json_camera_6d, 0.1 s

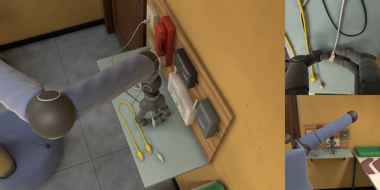R 46 114 1388, 5 62 79, 93 -31 19, 9, tips 0 -16 159, 15 15 159, -15 14 160. Base. Camera 1238, 0 -53 -85
{"arm": {"position": [0.046, 0.114, 1.388], "rotation": [-0.359, -0.724, 0.589, 0.932, -0.311, 0.185], "gripper": 0.009, "thumb": [0.000, -0.016, 0.159], "index": [0.015, 0.015, 0.159], "middle": [-0.015, 0.014, 0.160]}, "base": [0.000, 0.000, 0.000]}

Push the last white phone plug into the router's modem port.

{"arm": {"position": [0.046, 0.115, 1.389], "rotation": [-0.361, -0.722, 0.591, 0.931, -0.311, 0.188], "gripper": 0.009, "thumb": [0.000, -0.016, 0.158], "index": [0.015, 0.013, 0.160], "middle": [-0.015, 0.013, 0.159]}, "base": [0.000, 0.000, 0.000]}
